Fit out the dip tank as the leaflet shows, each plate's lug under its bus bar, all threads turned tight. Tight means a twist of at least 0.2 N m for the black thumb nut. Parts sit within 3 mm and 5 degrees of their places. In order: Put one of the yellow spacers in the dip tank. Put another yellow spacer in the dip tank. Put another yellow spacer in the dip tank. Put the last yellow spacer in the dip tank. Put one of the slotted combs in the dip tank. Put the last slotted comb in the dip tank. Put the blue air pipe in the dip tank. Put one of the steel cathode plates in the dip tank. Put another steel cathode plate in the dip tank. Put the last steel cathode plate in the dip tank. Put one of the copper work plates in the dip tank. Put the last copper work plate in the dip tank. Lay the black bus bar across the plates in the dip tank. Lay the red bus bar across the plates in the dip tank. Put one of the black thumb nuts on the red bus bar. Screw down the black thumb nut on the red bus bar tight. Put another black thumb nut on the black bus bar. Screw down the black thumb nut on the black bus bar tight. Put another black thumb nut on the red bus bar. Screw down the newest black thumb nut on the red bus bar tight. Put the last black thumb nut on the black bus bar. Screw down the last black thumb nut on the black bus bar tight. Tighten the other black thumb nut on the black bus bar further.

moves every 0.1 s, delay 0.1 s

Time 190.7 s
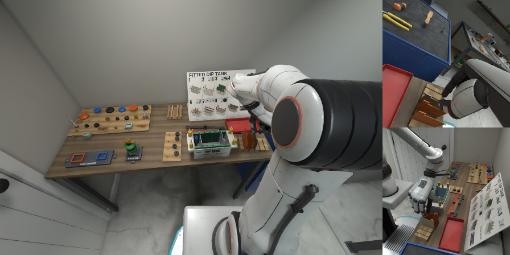C549 R588644369504600499598496482000t521552676i523581678m509562605r486558592l470556584e542534279

R505503499
hold
hold
hold
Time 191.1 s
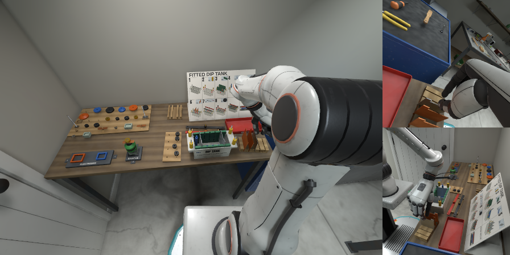C549 R590646369505600499598495482000t521552676i523581678m509562605r486557593l470556584e543535281

hold
R500500500
R499500500
hold
hold
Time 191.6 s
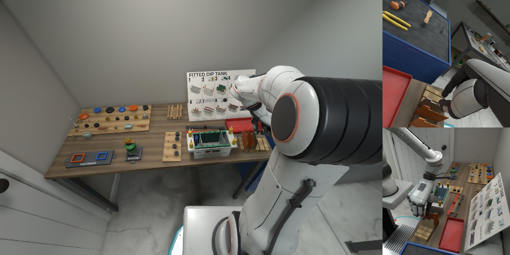C549 R590646370505600499598495482000t521552676i523581678m509562605r486557593l470556584e543535281

hold
R498506499
R495512498
R496516498
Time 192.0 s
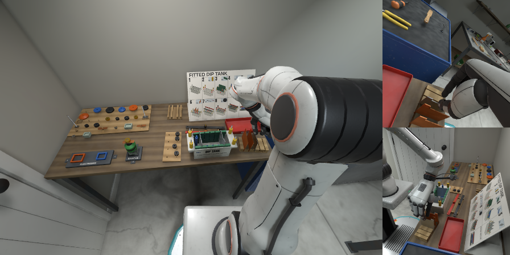C549 R589648369505600499598495482000t521552676i523581678m509562605r486557593l470556584e543535282

R498515499
R499514499
R500512499
R500506499
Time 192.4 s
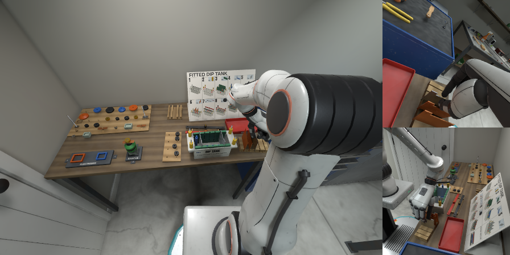C549 R588654369505600499598495482000t522553676i523581678m509562605r486557594l470556584e543536285

R500502499
hold
Rt499500501i500497500
Rt500502501i501494500
Rt500503501
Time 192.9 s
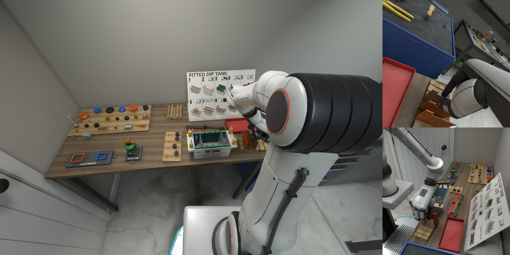C549 R588655369505600499598495482000t522554676i523580679m509562605r486557594l470556584e543536286

Rt500504500i501495500
R500498499t500505498i501494498
R500491500t501517494i503482493m500500496r500501497l500500497
R500484500t503527488i505471486r500500496l501500496
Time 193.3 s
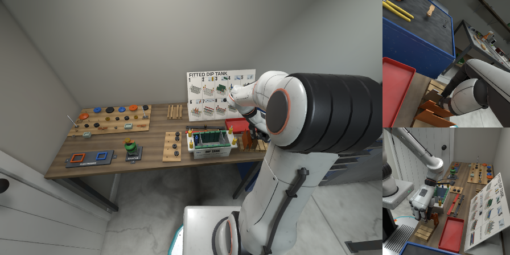C549 R588655369505600499598495482000t522556677i523576679m509562605r486557594l470556584e543536286

R500480500t504534485i506472485m500500495r500500496
R500482499t504537485i505470486m500500495r500500496l501501496
R500489499t504534486i506467485r500500496
Rt504532487m500500496r500500496l501501497
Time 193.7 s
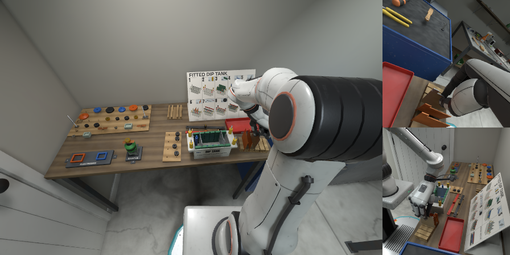C549 R588648369505600499598495482000t521558676i523574678m509562600r486557589l470556580e543535282

Ri506464484m500500496r500501496l500501497
hold
R500497499t505533486i507465484m500500496r499501496l500501497
R500489499i506467485m500500496r499501496l500501497
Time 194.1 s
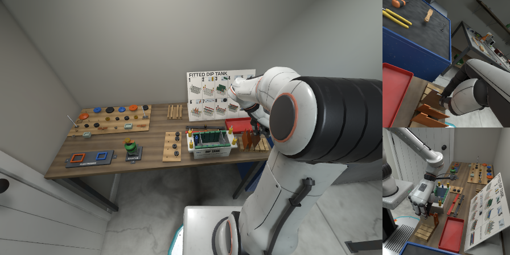C549 R588648369505600499598495482000t521557677i524573678m509563594r486558584l470558576e543535282

R500478500
R501465500m500501497r500502498l500501498
R500456499500499500500
R496458499500494501500
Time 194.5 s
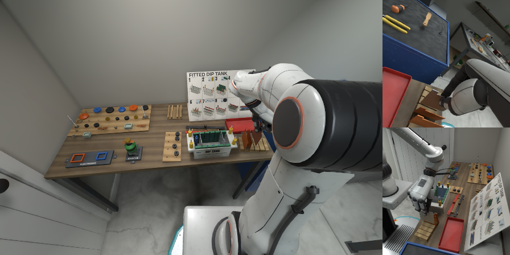C549 R588639369505600499598495482000t521557677i524573678m509563590r486559580l469559573e542534278

R492466499500488502500r499502499
R487475498500479503500
R481480497500470504500
R478481497500466505500
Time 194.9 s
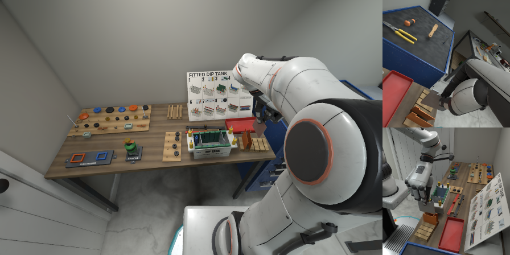C549 R585624369503600500600497500000t521557677i524573678m509564589r486561579l469559572e541532265

R477482497500464505500
R478483498500464505500
R478486498499464504500
R478489498499464503500
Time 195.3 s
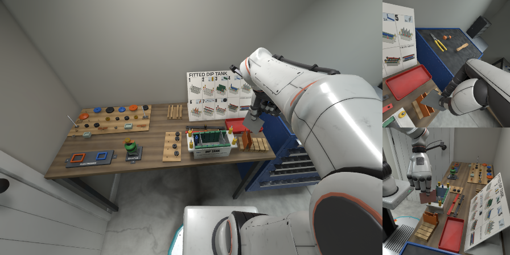C549 R575617368497600498586504551000t521557677i524573678m509564589r485561579l469559572e540533248

R478491499500465503500
R479493499500467502500
R480495499500468502500
R480497498500468502500
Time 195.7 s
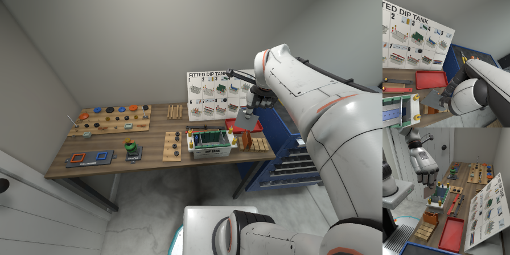C549 R565613368497600493549508587000t521557677i524573678m509564589r485561579l469559572e538534240

R480499499501469502500
R480502499501469502500
R480504498501468502500
R480505498501468502500
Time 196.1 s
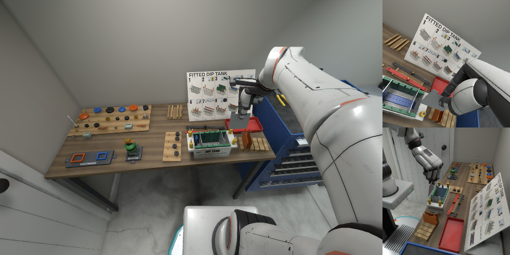C549 R556612367501600492503508600000t521557677i524573678m509564589r485561579l469559572e536534240

R480507499502468503500t506534486i506468485
R480509499502466503500
R479512498502465504500
R479513498502464504500
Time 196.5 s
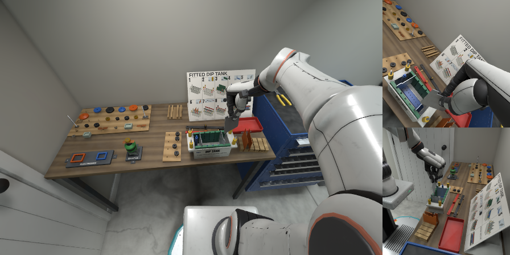C549 R548615367503600495454506589000t521558677i524574679m509564589r485561579l469559572e537533246

R479513499501464504500
R478514499501464505500
R479514499500465505500
R480513498500465505500
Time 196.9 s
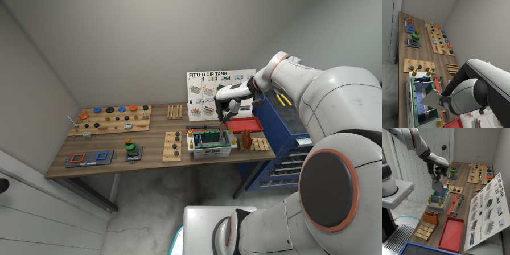C549 R538621367501600500414501552000t521558677i524574679m509564589r485561579l469559572e541532258

R483513499499470505500
R487513499499478505500
R493514499499487506500
R498514499499494507500
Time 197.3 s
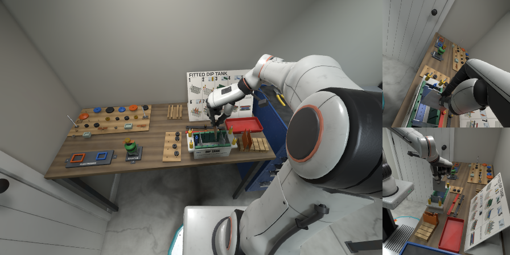C549 R530626366496600500401496510000t521558677i524574679m509564589r485561579l469559572e544533273

R501509499
R501503499499500502500
hold
R500499499t507533486
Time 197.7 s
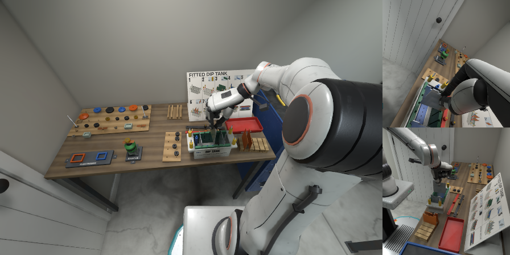C549 R529631366489599498401489504000t521558677i524574679m509564589r485561579l469559572e546534278

hold
R499500498501502500500
R499501497501503501500
R499503497
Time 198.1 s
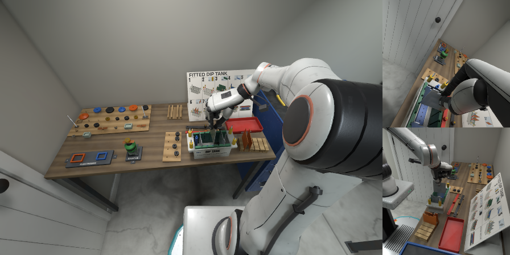C549 R529631366489599499401489506000t522558677i524574679m509564589r485561579l469559572e546534277

R500504499500501500500
R500505499
R501506499
R501509499
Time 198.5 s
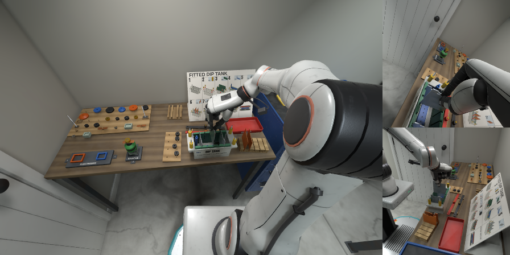C549 R529633366488599499401488507000t522558677i524574679m509564589r485561579l469559572e546534277

R500513499
R500519499
R501524499
R500524499
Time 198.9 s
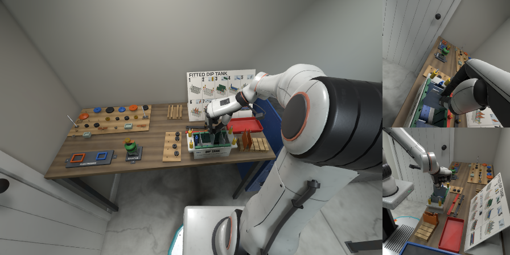C549 R529641366488599499401488507000t522558677i524574679m509564589r485561579l469559572e546535280

R500522499
R500516499
R501511499
R501504499
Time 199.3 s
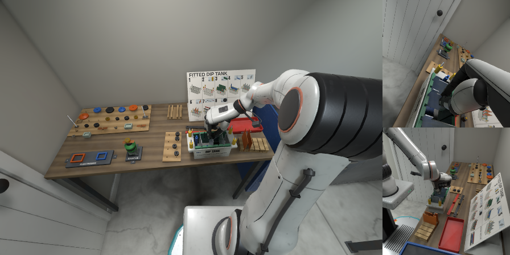C549 R529650366488599499401488507000t522558677i524574679m509564589r485561579l469559572e547536284

R500500499
hold
hold
Rt506527489i504473488
Rt502510497i501489497
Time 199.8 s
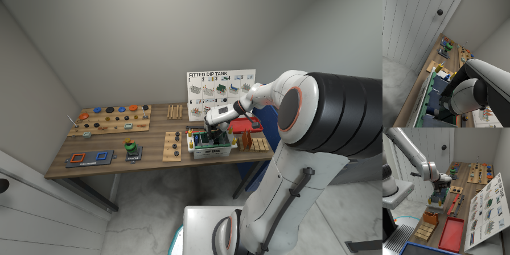C549 R529650366488599499401488507000t522558677i524574679m509564589r485561579l469559572e547536285

Rt500499500i499500500
Rt499499500i499501500
Rt500498500i500501500
Rt500498500i500502500
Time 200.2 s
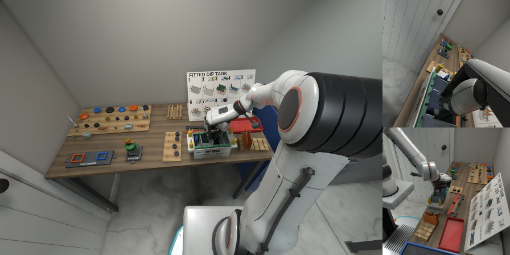C549 R529650366488599499401488507000t521556677i523576679m509564589r485561579l469559572e547536285

Rt501497499i499508500m500500502r500499501l500499501
Rt501497499i498514501m500499508r500498506l501498505
Ri498512500m500497510r500498505l500498504
Rt499500500i500501499m500499510r500498509l501498508
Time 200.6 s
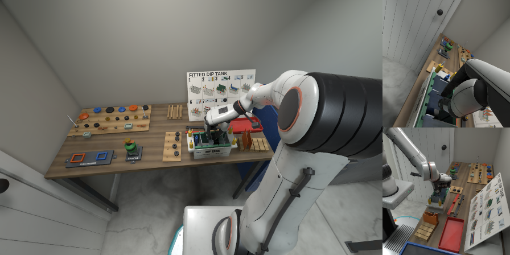C549 R529650366488599499401488507000t521553677i523578679m509563590r486560580l469559573e547536285

Ri500495499m500500507r500500506l500499505
R500492499t500502500m500500503r500500505l501500504
R501482499t501500500i500498500m499500503r500500503l501500502
R506473500t500499500m499500503r500500503l501500502
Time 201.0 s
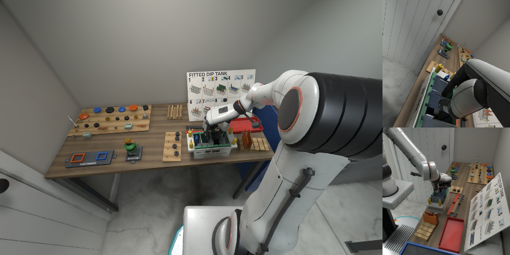C549 R529649366488599499401488507000t521552676i523581678m509562603r486559590l469556581e547536284

R513470501t500499500r500499502l500500502
R528473502r500499502l501500502
R543479503500501500500
R555489505500502499500l501499501
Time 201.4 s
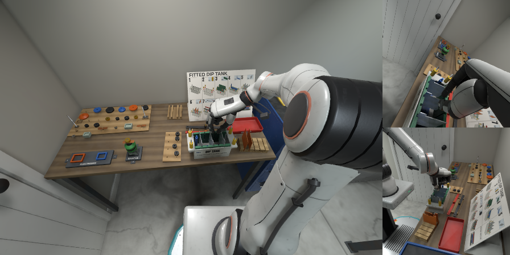C549 R535637366489599500401489507000t521552676i523581679m508562605r486558593l469556583e548535280

R560497506499502498500
R561508506499503497500
R560517505499504497500
R554522504500505496500
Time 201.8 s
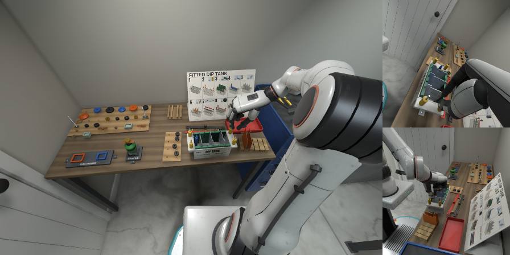C549 R560635369490599501401490511000t521552676i523581679m508562605r486557594l470555584e555537285

R547522503500505496500
R534518502500503497500
R521513501500502497500
R510507500
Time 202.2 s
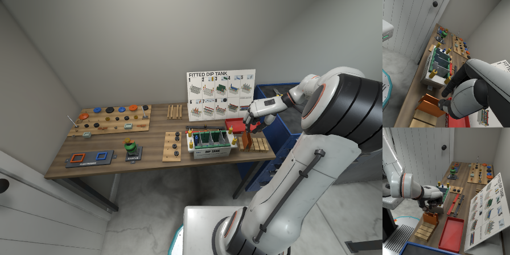C549 R580644370493600501402493518000t521552676i523581679m508562605r486557594l470555584e564542292

hold
hold
hold
R496505499
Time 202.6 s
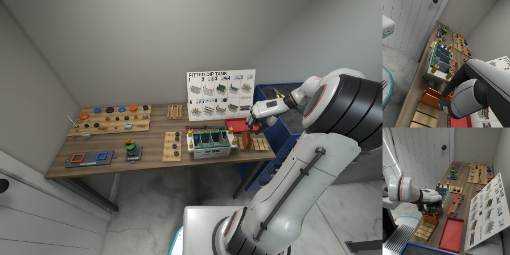C549 R583646370495600501402495519000t521552676i523581679m508562605r486557594l470555584e565542293

R494512499
R494516499500499500500
R496516499
R498514499
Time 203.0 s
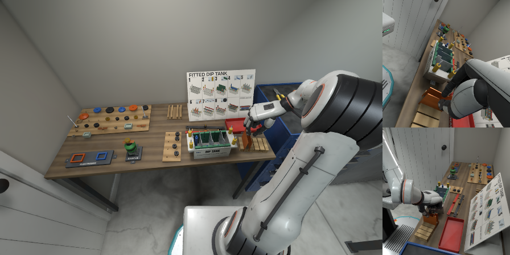C549 R581650370495600500402495518000t521552676i523581679m508562605r486557594l470555584e565543294

R499512499
R500506499
Ri499502500
Ri499503500
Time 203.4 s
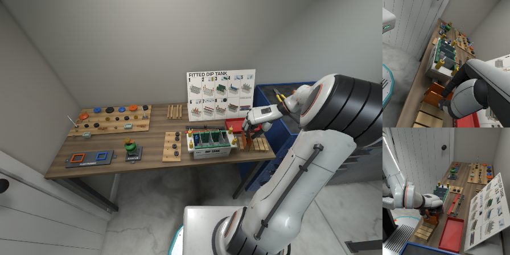C549 R581655370495600500402495518000t521552676i523579678m508562605r486557594l470555584e566544295

R499500499t500502500i500499500
Rt500504500i500498501
Rt500504500i500498501
Rt500504500i501496500
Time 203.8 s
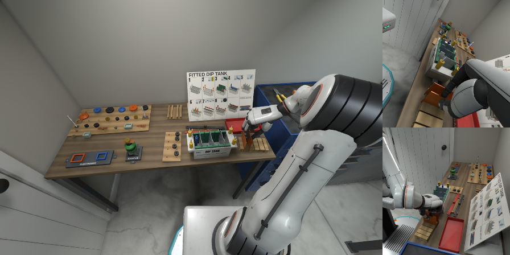C549 R581655370495600501402495518000t521553676i523578678m508562606r486557594l470555584e566544295

R500498499t500502499i501496499
R500491499t501512496i502488495m501500497r500500497l500501498
R500483500t503523491i504478490m501499495r500500496l501500496
R500480500t503530487i505471486r500500496l501501496
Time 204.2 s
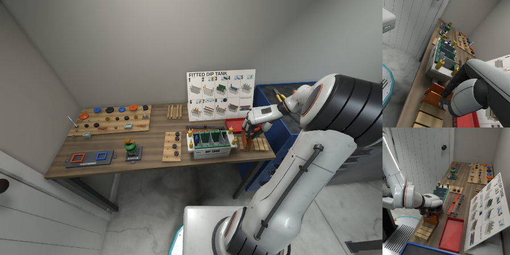C549 R581654370495600501402495518000t521555676i524575678m509562605r486557593l470556584e565544295

R500482499m500500495r500500496l501501496
R499489499m500500495r500500496l501501496
Rr500501496
Rm500500496r500501496l500501497
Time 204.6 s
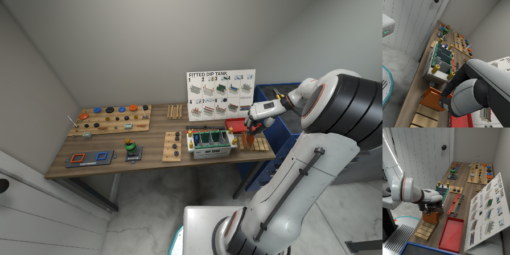C549 R581647370495600501402495518000t522557675i525574677m509562598r486557588l470557579e564542293

R500499499m500500496r500501496l500501497
R500497499
R500489499t504528488m500501496r500501496l500501497
R500478499
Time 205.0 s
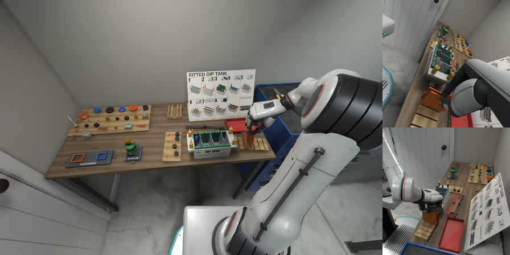C549 R581647370495600501402495518000t521558675i525574677m509561593r486558583l470558575e564542293

R500463499
R498452499m500502498r499502499l500501499
R492450498
R482456497
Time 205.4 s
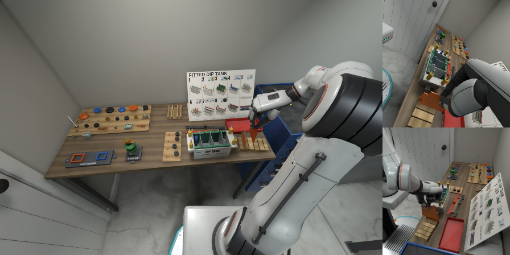C549 R580633370495600501402495518000t522558675i525574677m509563590r486559580l469559573e561540288

R466466495500499501500
R451476492500498501500
R442485492500497502500
R440490493500496503500
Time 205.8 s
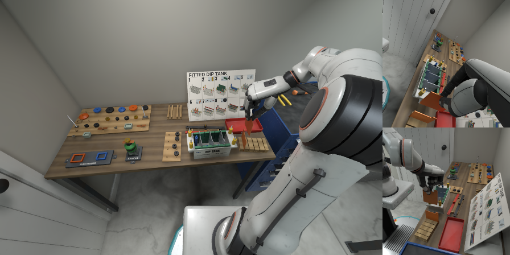C549 R567618369495600501402495517000t522558675i525574677m509564589r486560580l469560572e553535280

R443499495500495504500
R450508496501495504500
R464521497501496504500
R477530498
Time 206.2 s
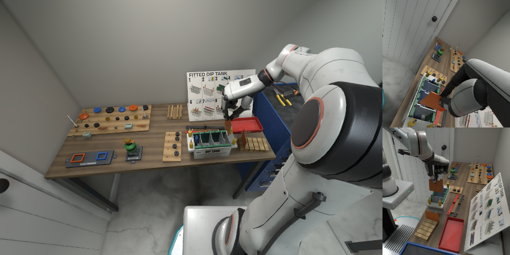C549 R543617367492600501401492510000t522558675i525574677m509564589r486560580l469560572e546533274

R489530499
R497522499
R501512499501500501500
hold
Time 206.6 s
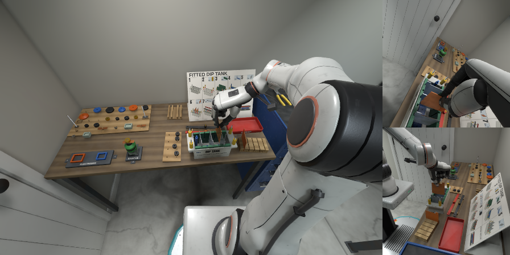C549 R536629366489599501401489508000t522558675i525574677m509564589r486560580l469560572e546534276

hold
hold
R500501499500500501500t505528488r500501499
R499502499
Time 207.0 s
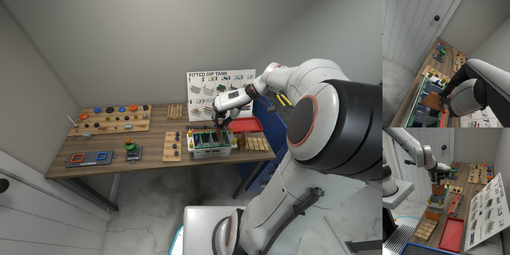C549 R536630366489599502401489508000t522558675i525574677m509564589r486560580l469560572e547534277

R500504500
R500505500
R500505499
R500506499
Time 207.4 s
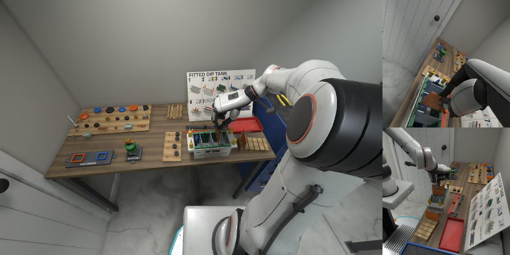C549 R536632367488599502401488508000t522557675i525574677m509564589r486561579l469560572e547534278

R501509499501500500500
R501513499
R500519499
R500524499
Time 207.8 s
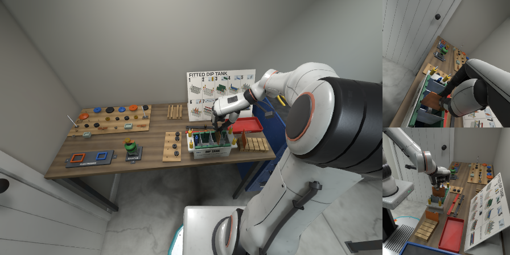C549 R536636366488599502401488507000t522557675i525574677m509564589r486561579l469560572e547535279

R500524499
R500520499
R501515499
R501509499
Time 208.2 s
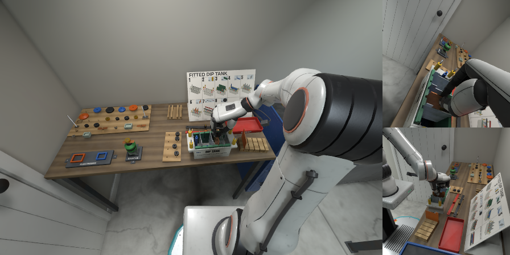C549 R536647366488599502401488507000t522557675i525574677m509564589r486561579l469560572e549536284

R500503499
R500500499
hold
hold
